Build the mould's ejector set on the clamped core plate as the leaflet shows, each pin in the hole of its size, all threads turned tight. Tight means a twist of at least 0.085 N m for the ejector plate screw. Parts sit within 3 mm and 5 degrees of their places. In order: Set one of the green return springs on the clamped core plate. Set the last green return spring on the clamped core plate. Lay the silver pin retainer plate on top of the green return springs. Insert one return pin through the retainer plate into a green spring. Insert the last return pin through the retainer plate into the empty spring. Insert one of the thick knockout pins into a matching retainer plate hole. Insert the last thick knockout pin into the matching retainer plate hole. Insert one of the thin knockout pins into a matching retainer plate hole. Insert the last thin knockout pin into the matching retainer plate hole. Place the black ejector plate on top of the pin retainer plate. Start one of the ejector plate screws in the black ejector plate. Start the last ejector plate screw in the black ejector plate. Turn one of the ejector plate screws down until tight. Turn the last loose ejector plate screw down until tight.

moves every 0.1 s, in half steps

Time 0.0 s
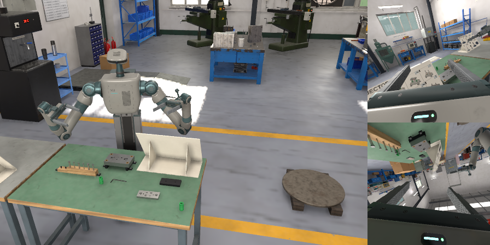C526 R310716705591512460541458581128e253781774 L458708712435507425426513566128e499781796

R499498502 L501498503
R501498503
R503496504
R505490503501498498500
R510484503502494496500e491492491
R515476501504492493500e486486488
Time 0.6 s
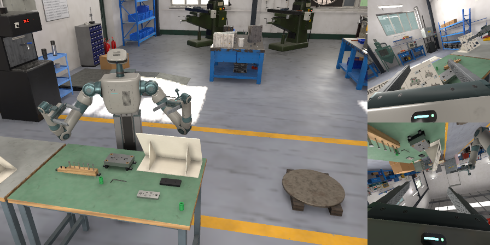C526 R310715705591511461540457581128e253781773 L458708712435507425426513566128e499781796

R520470501505490491500e482482487
R523464503506488488500e479480483
R527456505509486487500e477474479
R530450504510486485500e471470477
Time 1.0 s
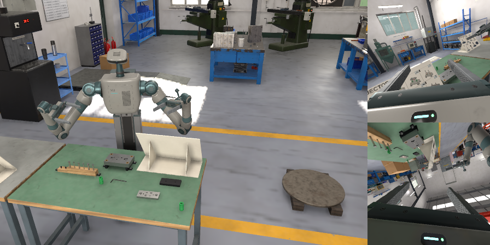C526 R314709705594507467532452582128e250777771 L458708712435507425426513566128e499781796

R532446503513484482500e470464476 L499498502
R534442504516482481500e466460474
R535438502522480480500e463454472
R536434500526480480500e458448472
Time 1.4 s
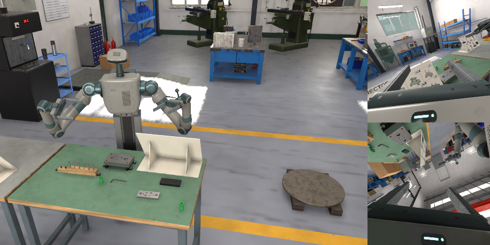C526 R319700705597501477519442579128e244771766 L458708712435507425426513566128e499781796

R535432497529482479500e458444472
R532432494534482477500e457440474
R530432488541484476500e455434477
R529432483546484476500e453428478
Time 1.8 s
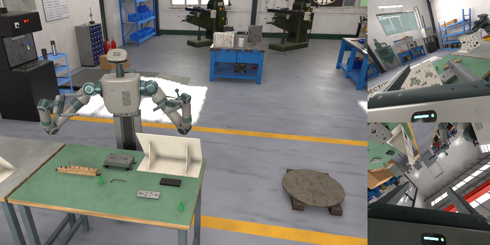C526 R325690704599492487503427568128e237761762 L458708712435507425426513566128e499781796

R526434475550486476500e452424480
R522438469555488476500e452420485
R520444461558492478500e452416489
R517450457562494480500e452410494
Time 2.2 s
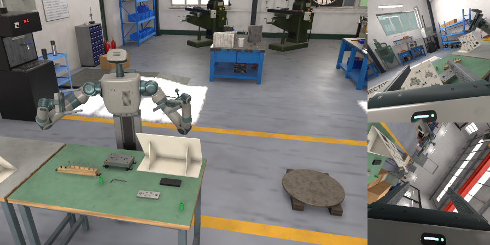C526 R329680699598483491488410542128e229748758 L458708712435507425426513566128e499781796

R517458457565496481500e453408499
R515466461569496483500e456406503
R514474464571496484500e459406506
R512484468573498485500e460404513
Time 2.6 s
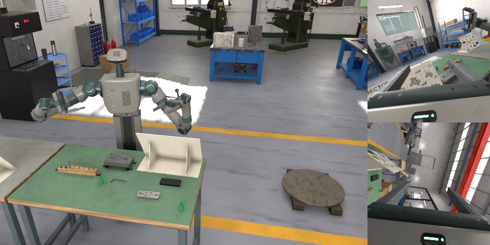C526 R332674692597478487478403506128e222732758 L458708712435507425426513566128e499781796

R509492473574500486500e460402522
R504502475576502487500e463404528
R495510475579504486500e467408535
R485518472581508485500e470412541
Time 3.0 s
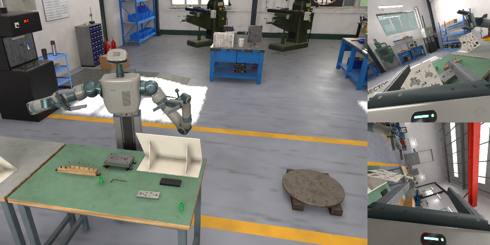C526 R333673688595478477471411465128e215717762 L458708712435507425426513566128e499781796

R472528468582512483500e473416549
R456538462583518482500e472418560
R440548459584524480500e476426566
R423556457586530476500e476434575
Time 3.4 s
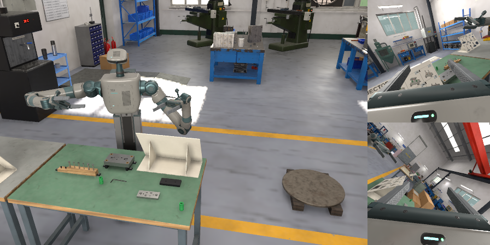C526 R327679681590484460459440431128e211704771 L458708712435507425426513566128e499781796

R408566460585536474500
R393576464585540469500
R373586467585548465500e488456595 Le502500501
R346598467586560458500
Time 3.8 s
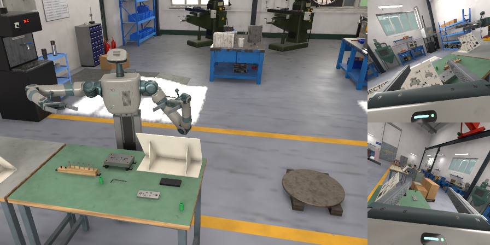C526 R312690675578495437438484424128e208694784 L458708712435507425426513566128e499781796

R315610467587574457500
R285620472586588458500
R284620487575588466500e501490599
R311602505560578479500e503496573
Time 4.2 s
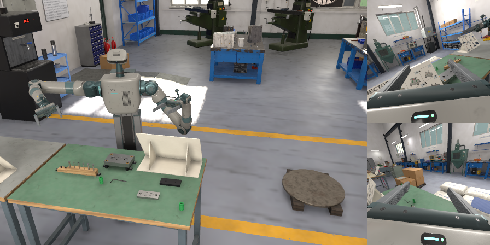C526 R286705669551512415415524452128e207691801 L458708712435507425426513566128e499781796

R331592515553570489500e504502554
R345582527547564495500e503504542
R356576541546560498500e503502539
R366570556543556499500e504506531
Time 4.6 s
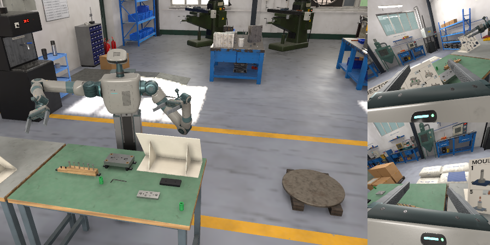C526 R255721672514538409408539502128e208691810 L458708712435507425426513566128e499781796

R378566568542552501500e503504533
R390562576542548501500e503504529
R401558585540544500500e505506525
R412554590540542500500e503506524
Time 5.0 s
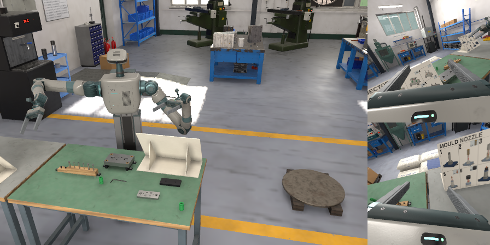C526 R236732684490559420413535536128e209692816 L458708712435507425426513566128e499781796

R423550595538540499500e504506522
R434546599538536501500e504508518
R443540599536532500500e505508516
R453536597536530500500e503508517
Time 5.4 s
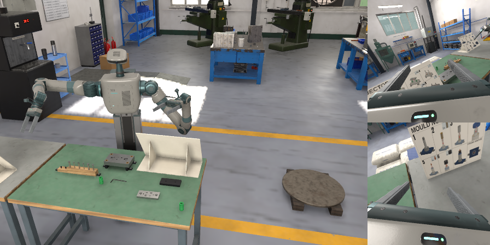C526 R224740699475574437424525560128e210694820 L458708712435507425426513566128e499781796

R459530594534526499500e504504515
R467526588531524500500e502504514
R473520585530522499500e503504508
R478518579526520497500e504502511
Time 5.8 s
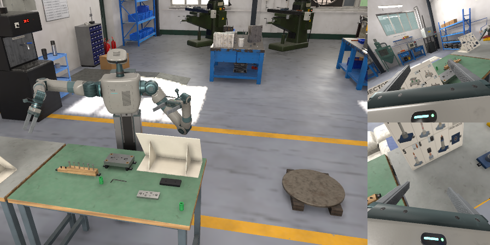C526 R218746714468584455434514574128e210695823 L458708712435507425426513566128e499781796

R484514572523516498500e503504513
R485512564521514499500e503506508
R489508557519512498500e503506504
R494506548516510499500e500504504
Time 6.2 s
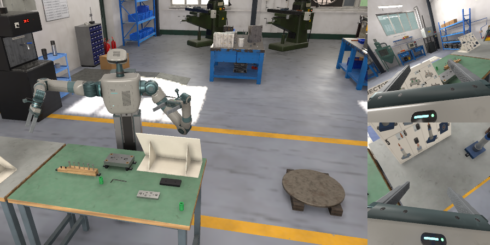C526 R215748723466588467440506580128e211696825 L458708712435507425426513566128e499781796

R495504540513508500500e501502503
R497502532510506498500
R498502521507504499500
hold
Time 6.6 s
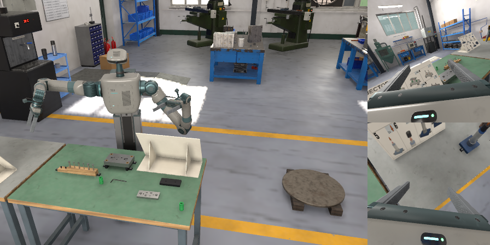C526 R214749730465591476444501583128e211696826 L458708712435507425426513566128e499781796

R501498507
hold
hold
R501498503
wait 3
R503496504
hold
hold
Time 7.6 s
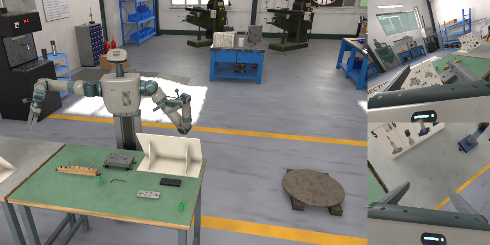C526 R214749730465591477444500583128e211696826 L458708712435507425426513566128e499781796

hold
R511500496500498500500
R525502486500496500500
R548504466500490500500
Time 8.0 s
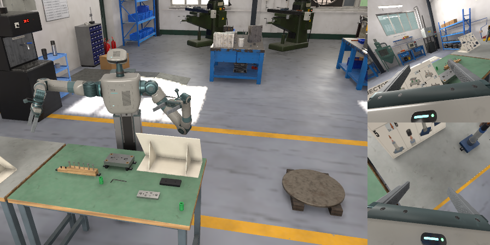C526 R216749729465591476443500582128e211696825 L458708712435507425426513566128e499781796

R574508448497482501500
R592512432497478501500
R609514423498474499495
R616514417498472499500
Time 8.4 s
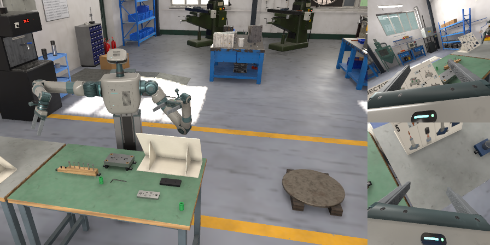C526 R228751720468590472435500576123e208695812 L458708712435507425426513566128e499781796

R618514416498472499496
R618514416498472499500
R618514416498472499495
R618514416498472499500
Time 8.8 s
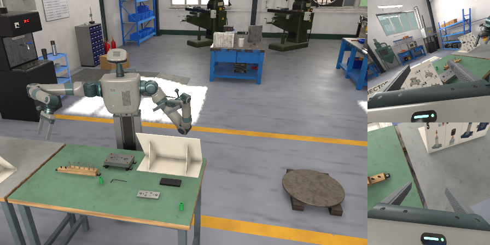C526 R250754704473590466422501563114e208695789 L458708712435507425426513566128e499781796

R620516417497472501495
R620514417497470501500e530508352
R621514416497470501496e539506356
R619514415498470499500e544502363
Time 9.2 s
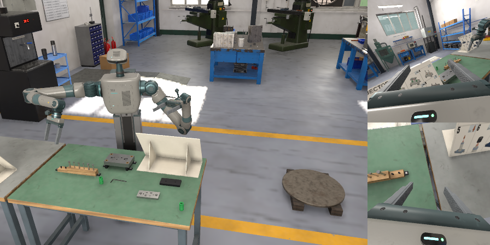C526 R269757690478590462413500550105e212697765 L458708712435507425426513566128e499781796

R618514416498472499495
R618514416498472499500
R620514417498472499496
R620514417498472499500
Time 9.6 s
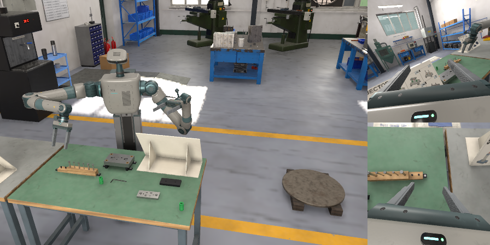C526 R289759676485590459407501536096e221698744 L458708712435507425426513566128e499781796

R620514417497472501495
R618514416497472501500
R620514417497472501496e578512403
R618514416498470499500e581510411
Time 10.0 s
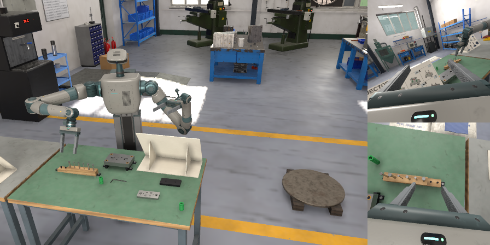C526 R306762664490589456403500523087e234700727 L458708712435507425426513566128e499781796

R619514419496470498495e585504415
R618514418496472498500e587508421
R618514418496472500495
R618512416497472501500
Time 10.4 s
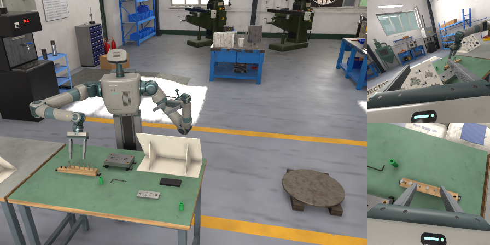C526 R327765649498589455400500505077e248701713 L458708712435507425426513566128e500781796

R618514418497472501496
R618514418498472499500
R618514418496472498495e600510443
R618514418496472498500
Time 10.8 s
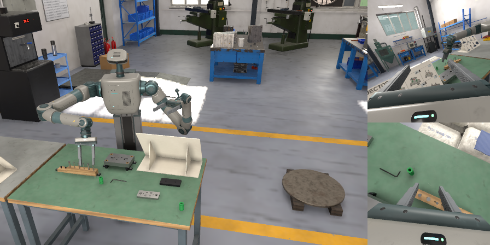C526 R347768636505589455401500489068e264703703 L458708712435507425426513566128e500781796

R616514417496472500496
R609518423496472500500
R598524431496476498491
R571526448498482499500
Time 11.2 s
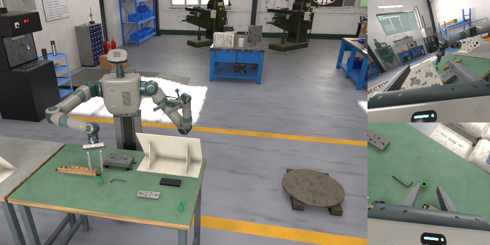C526 R365771623512589455403500475055e281706696 L458708712435507425426513566128e500781796

R546526467498488499500
R522516482
hold
hold
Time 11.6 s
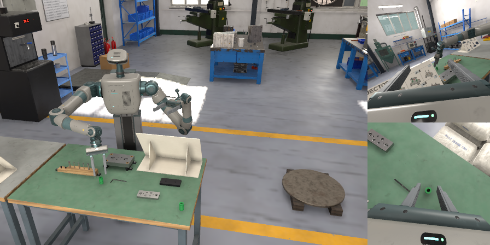C526 R369774620514588455404500471055e288708694 L458708712435507425426513566128e500781796

hold
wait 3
R495498502
hold
hold
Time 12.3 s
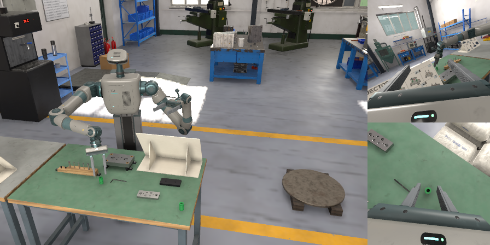C526 R369774620514588455404500471055e287708694 L458708712435507425426513566128e500781796

R496498503
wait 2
R498514504
R497530505500500500487e501512503
R496548507
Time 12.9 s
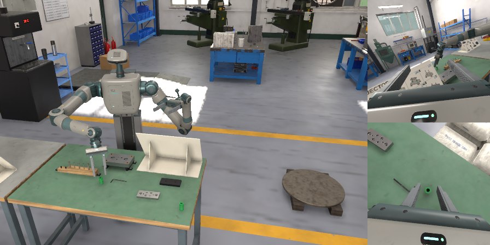C526 R369776620514588455404500471044e287709695 L458708712435507425426513566128e500781796

R497556505500500500496
R498550504
R498536504
R496524503
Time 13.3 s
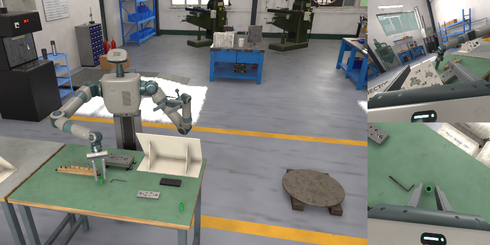C526 R369785621513588455404500471040e288713695 L458708712435507425426513566128e499781796

hold
R497506501
hold
hold
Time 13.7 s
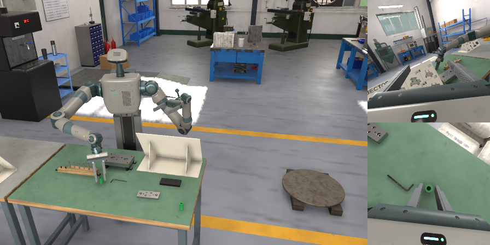C526 R369786621514588455404500471040e288714695 L458708712435507425426513566128e499781796

R499498502498500499460
hold
hold
R496498503
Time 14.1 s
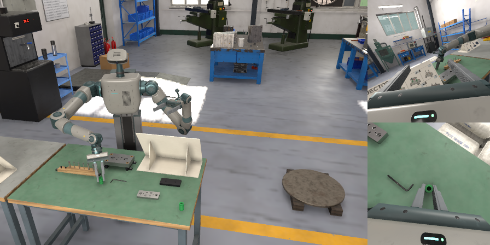C526 R369786621514588455404500471023e288715695 L458708712435507425426513566128e499781796

hold
hold
R499486502
R500470504
R509450518500496500500
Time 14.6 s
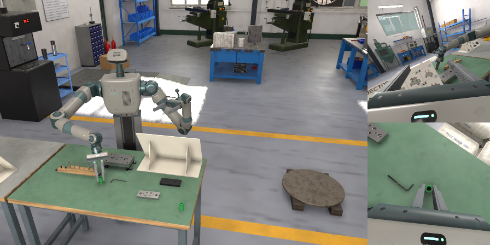C526 R369785621514588455404500471023e287714695 L458708712435507425426513566128e499781796

R521438538500494500500
R541438565500488500500e497468496
R556446589500484500500e503468495
R565456607502482501500
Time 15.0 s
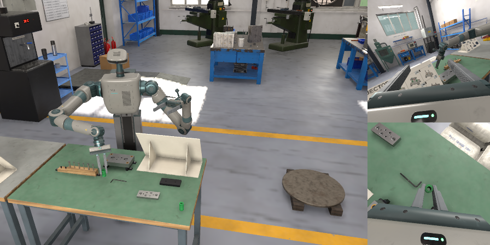C526 R374776629516588455406500466023e286709695 L458708712435507425426513566128e499781796

R570464614502480501500
R573472617503480499500
R575474618501480498500
R574476620501480498500e531490491
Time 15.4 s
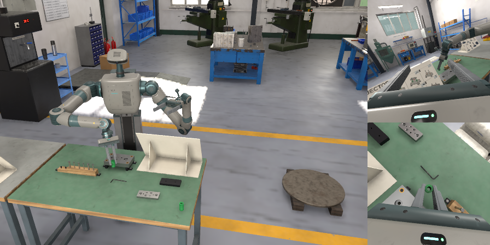C526 R386771647521588457410500456023e289707694 L458708712435507425426513566128e499781796

R573478617500480500500
R566484609500482500500
R557492596500484500500
R540504567
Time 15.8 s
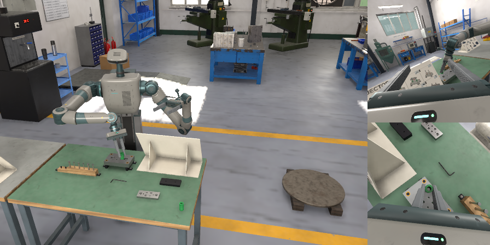C526 R397768665525588459415500447023e295706692 L458708712435507425426513566128e499781796

R523510543501492498500
R510510521
hold
hold
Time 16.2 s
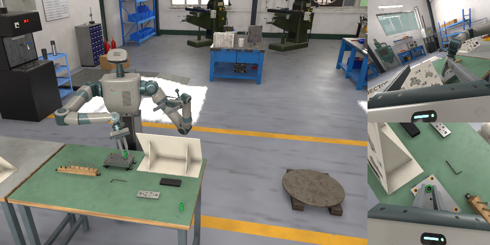C526 R400770670527588461417500444023e297708692 L458708712435507425426513566128e499781796

hold
hold
R497504501
R497510501501500503500
R497514501
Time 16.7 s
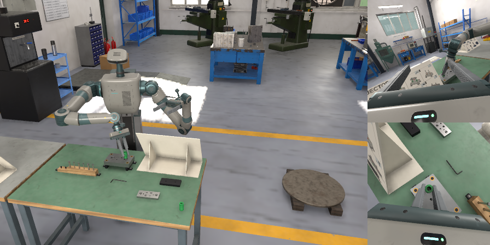C526 R400771670527588461417500444023e297708692 L458708712435507425426513566128e499781796

R497516501
R497516501
R496516503
R496514503
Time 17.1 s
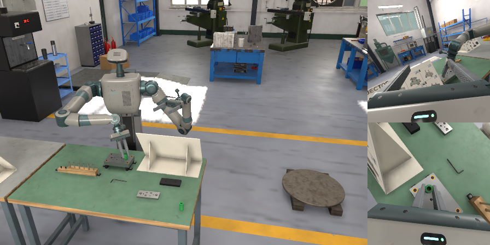C526 R400774670526588461417500444023e298710692 L458708712435507425426513566128e499781796

R496512503500500500519
R497508501
hold
R499500502
